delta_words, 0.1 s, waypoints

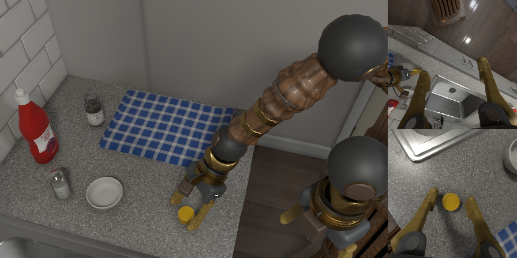R -4 761 412, -42 87 -25, -52 0 85, 60. L 197 554 244, 0 100 0, 50 0 -86, 100. Camera 789, 2 76 66, 100 -2 0

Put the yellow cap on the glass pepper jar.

R down 5 tipaway 0 L left 1 up 1
